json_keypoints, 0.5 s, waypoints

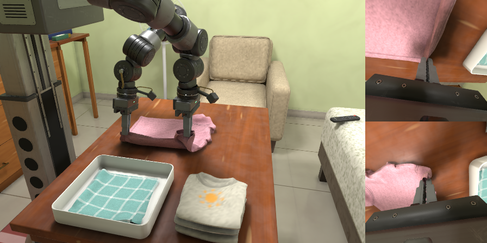R 520 -107 78, 0 -5 -100, -11 -99 5, 4. L 296 -88 49, -4 -22 -97, 3 -97 22, 3. Camera 677 -901 510, -19 88 -44, 98 21 0
{"right": {"points": [520.3, -101.3, 198.3, 521.4, -95.1, 77.9, 518.6, -118.8, 79.0]}, "left": {"points": [301.4, -61.6, 165.6, 296.4, -99.7, 51.3, 295.6, -77.1, 46.1]}}

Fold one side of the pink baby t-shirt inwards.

{"right": {"points": [518.0, -64.5, 208.9, 518.4, -61.2, 88.2, 518.6, -87.3, 90.4]}, "left": {"points": [299.7, -40.2, 168.0, 295.7, -88.4, 57.4, 294.9, -63.4, 49.6]}}
